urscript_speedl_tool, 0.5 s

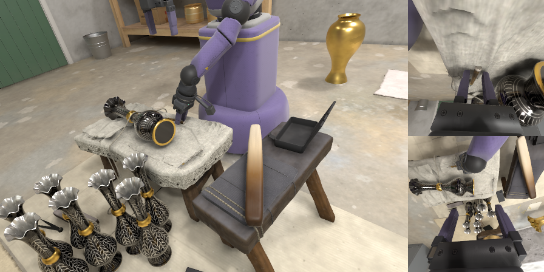R -121 110 648, 0 100 0, 80 0 -60, 68. L -141 424 724, -36 92 14, -54 -8 -84, 22. Camera 699, -8 57 82, 99 13 0

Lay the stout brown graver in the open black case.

speedl(in_tool([0.000, 0.000, 0.000, 0.00, 0.00, 0.00]), a=5) # right
rq_move(0) # right
speedl(in_tool([0.001, 0.001, 0.002, 0.01, 0.01, 0.00]), a=5) # left
rq_move(255) # left
